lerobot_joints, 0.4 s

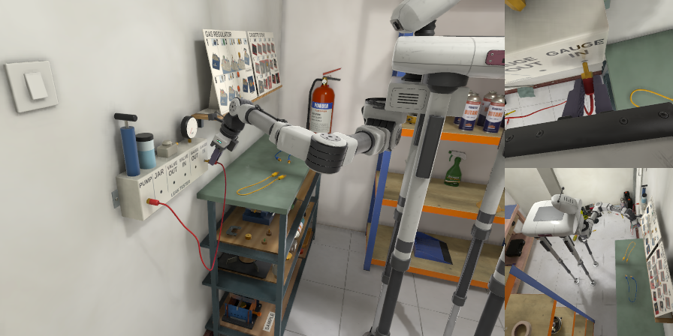R joints -77 93 81 110 -78 -75 -39, 778 185 975, 48 4 -88, 8 -100 0, 15. Torso joints 617. Base. Camera 212 1122 1392, 37 -85 -38, -91 -41 1
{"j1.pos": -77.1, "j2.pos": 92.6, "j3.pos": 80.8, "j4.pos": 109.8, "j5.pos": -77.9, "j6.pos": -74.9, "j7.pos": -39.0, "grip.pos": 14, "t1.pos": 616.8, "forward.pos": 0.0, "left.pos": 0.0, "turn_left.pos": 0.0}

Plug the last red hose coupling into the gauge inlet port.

{"j1.pos": -75.6, "j2.pos": 92.5, "j3.pos": 80.9, "j4.pos": 107.6, "j5.pos": -77.6, "j6.pos": -74.8, "j7.pos": -38.3, "grip.pos": 0, "t1.pos": 616.8, "forward.pos": -0.1, "left.pos": 0.0, "turn_left.pos": 0.0}
